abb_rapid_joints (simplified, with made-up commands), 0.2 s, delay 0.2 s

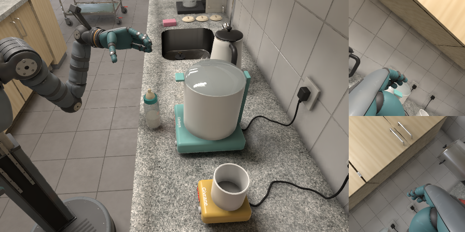R joints 22 40 -21 137 -122 26 -101, 382 4 355, -1 100 2, 95 1 30, 96, tips 15 -12 123, 21 106 124, 4 106 125, -13 107 122, -28 104 102. L joints -13 17 101 138 90 -79 50, 237 428 328, 92 -35 -17, -38 -89 -24, 93, tips 15 7 124, 21 -100 126, 4 -101 125, -12 -100 122, -28 -100 104. Torso joints 765. Camera 753 59 647, -50 53 -69, 74 67 -3
T_ROB_R: MoveAbsJ [22.5,40.3,-21.0,136.7,-121.6,26.3,-101.0], v10, fine, tool0;
T_ROB_R: g_MoveTo 96.0;
T_ROB_R: Set_thumb [14.9,-12.0,123.1];
T_ROB_R: Set_index [21.1,105.6,124.2];
T_ROB_R: Set_middle [3.9,106.3,125.3];
T_ROB_R: Set_ring [-12.6,106.7,121.6];
T_ROB_R: Set_little [-28.1,104.3,102.2];
T_ROB_L: MoveAbsJ [-12.6,16.9,100.8,137.7,89.7,-79.2,49.8], v10, fine, tool0;
T_ROB_L: g_MoveTo 92.6;
T_ROB_L: Set_thumb [15.2,7.3,124.3];
T_ROB_L: Set_index [21.0,-99.8,125.5];
T_ROB_L: Set_middle [4.1,-100.9,125.3];
T_ROB_L: Set_ring [-12.5,-100.3,121.6];
T_ROB_L: Set_little [-28.2,-100.4,104.5];
Set_torso [764.8];

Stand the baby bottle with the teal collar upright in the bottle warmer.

T_ROB_L: MoveAbsJ [-18.4,22.3,100.6,135.6,88.3,-82.5,31.5], v150, fine, tool0;
T_ROB_L: g_MoveTo 72.2;
T_ROB_L: Set_thumb [15.2,-11.6,126.5];
T_ROB_L: Set_index [21.0,-90.4,127.0];
T_ROB_L: Set_middle [4.1,-94.7,125.2];
T_ROB_L: Set_ring [-12.5,-98.6,121.6];
T_ROB_L: Set_little [-28.2,-99.4,105.5];
